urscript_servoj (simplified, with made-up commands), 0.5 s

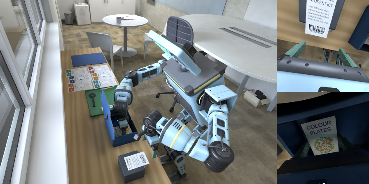R joints 112 -1 -85 65 80 -91 65, 557 48 38, 0 0 -100, 1 -100 0, 90. L joints 117 56 -80 115 91 -97 59, 467 268 115, 0 0 -100, 0 -100 0, 110. Torso joints 361. Base. Camera 760 774 899, -31 -74 -59, -93 36 5
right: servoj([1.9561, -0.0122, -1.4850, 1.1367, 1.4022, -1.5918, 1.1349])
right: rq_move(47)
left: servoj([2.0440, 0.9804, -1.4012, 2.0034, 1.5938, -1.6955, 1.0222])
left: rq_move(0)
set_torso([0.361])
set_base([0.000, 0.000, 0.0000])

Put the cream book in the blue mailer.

right: servoj([1.9298, -0.0119, -1.5170, 1.1262, 1.3911, -1.5494, 1.1369])
right: rq_move(63)
left: servoj([2.0450, 0.9802, -1.4007, 2.0034, 1.5945, -1.6963, 1.0224])
set_base([0.000, 0.000, 0.0001])
